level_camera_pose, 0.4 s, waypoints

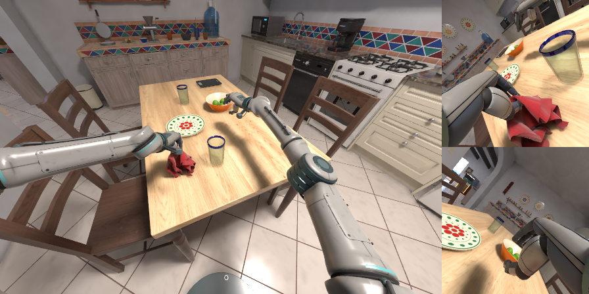R 38 387 720, -36 78 51, -45 -63 64, 45, tips 15 18 122, 21 77 123, 4 77 123, -13 78 119, -28 80 107. L -177 435 434, 2 98 18, -13 18 -98, 0, tips 18 -45 121, 21 -60 122, 4 -50 124, -13 -51 120, -27 -61 108. Camera 544, 0 69 73, 100 0 0
R510597430464578551455437564045t500500500i500500500m500500500r500500500l500500500 L456609358502598518487518402000t500500500i500500500m500500500r500500500l500500500

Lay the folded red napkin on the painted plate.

R510597430463578551455437564044m500499500 L451628387503597522488522403000t499491496i500503499m500506497l500501500
